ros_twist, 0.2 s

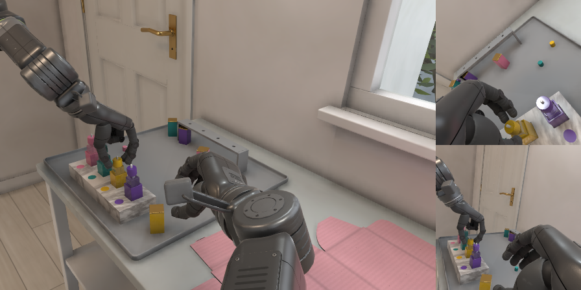R 431 -184 158, -9 71 -70, 66 57 50, 36, tips 15 21 124, 21 72 125, 4 72 125, -12 73 122, -28 75 109. L 459 75 96, -1 -1 -100, -100 0 1, 25, tips 15 -27 124, 24 -67 126, 7 -66 125, -10 -40 66, -21 -39 60. Base. Camera 149 -551 472, 62 65 -44, 74 -68 5

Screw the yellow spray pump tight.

right_twist: {linear: {x: 0.001, y: -0.002, z: -0.001}, angular: {x: 0.00, y: 0.00, z: 0.00}}
right_gripper: {position: 0.037}
right_thumb: {thumb_x: 0.000, thumb_y: 0.000, thumb_z: 0.000}
right_index: {index_x: 0.000, index_y: 0.000, index_z: 0.000}
right_middle: {middle_x: 0.000, middle_y: 0.000, middle_z: 0.000}
right_ring: {ring_x: 0.000, ring_y: 0.000, ring_z: 0.000}
right_little: {little_x: 0.000, little_y: 0.000, little_z: 0.000}
left_twist: {linear: {x: 0.001, y: 0.000, z: -0.001}, angular: {x: 0.04, y: -0.01, z: 1.92}}
left_gripper: {position: 0.025}
left_thumb: {thumb_x: 0.000, thumb_y: 0.000, thumb_z: 0.000}
left_index: {index_x: 0.000, index_y: 0.000, index_z: 0.000}
left_middle: {middle_x: 0.000, middle_y: 0.000, middle_z: 0.000}
left_ring: {ring_x: 0.000, ring_y: 0.000, ring_z: 0.000}
left_little: {little_x: 0.000, little_y: 0.000, little_z: 0.000}
cmd_vel: {linear: {x: 0.000, y: 0.000}, angular: {z: 0.00}}
